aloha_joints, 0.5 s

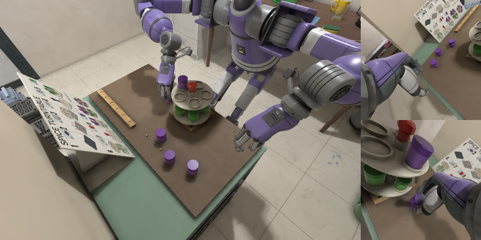R joints 130 48 -105 129 53 -59 64, 473 -66 67, 0 0 -100, 87 49 0, 34, tips 15 21 124, 24 70 126, 6 71 125, -10 41 63. L joints 144 80 -95 102 97 -66 0, 527 360 204, 0 0 -100, -92 39 -1, 50, tips 15 -14 125, 24 -79 126, 7 -80 126, -10 -41 66. Torso joints 309. Base. Camera 845 431 652, -41 -47 -79, -73 68 -3
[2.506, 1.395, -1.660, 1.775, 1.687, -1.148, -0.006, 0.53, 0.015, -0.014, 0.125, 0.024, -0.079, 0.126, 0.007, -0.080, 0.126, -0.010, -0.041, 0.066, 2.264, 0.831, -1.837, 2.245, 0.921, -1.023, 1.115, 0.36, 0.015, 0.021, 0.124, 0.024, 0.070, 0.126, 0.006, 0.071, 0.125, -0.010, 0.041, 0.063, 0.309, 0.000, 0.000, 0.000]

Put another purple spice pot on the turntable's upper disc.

[2.503, 1.396, -1.660, 1.776, 1.686, -1.146, -0.007, 0.52, 0.015, -0.014, 0.125, 0.024, -0.080, 0.126, 0.007, -0.080, 0.126, -0.010, -0.041, 0.066, 2.471, 0.873, -1.740, 2.199, 1.372, -0.979, 0.689, 0.20, 0.016, 0.032, 0.123, 0.023, 0.064, 0.125, 0.006, 0.068, 0.124, -0.010, 0.042, 0.058, 0.309, 0.000, 0.000, 0.000]
